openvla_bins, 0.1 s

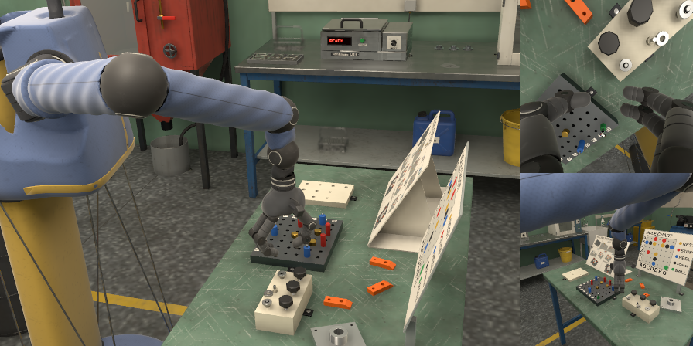R 62 194 1609, 3 92 40, -91 19 -37, 47, tips 0 -36 160, 15 34 160, -15 34 160. Base. Camera 945, -6 -91 -42

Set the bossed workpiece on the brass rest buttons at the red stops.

136 135 113 127 132 131 79 128 128 128 128 128 128 128 128 128 128 128 128
